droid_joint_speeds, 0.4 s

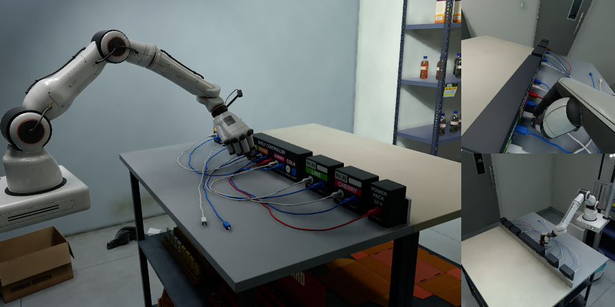R joints -2 46 77 -66 69 122, 788 -128 44, 37 -6 -93, -26 -96 -5, 0, tips 21 57 176, 24 77 179, 9 64 89, -14 61 80, -31 59 72. Torso joints 527. Base. Camera -145 -1286 492, 56 78 -28, 80 -60 -4

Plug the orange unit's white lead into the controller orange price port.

[0.00, 0.03, -0.06, 0.01, 0.03, -0.04, 1.00, 0.000, 0.000, 0.000, 0.000, 0.000, 0.000, 0.000, 0.000, 0.000, 0.000, 0.000, 0.000, 0.000, 0.000, 0.000, 0.000, 0.000, 0.000, 0.000]
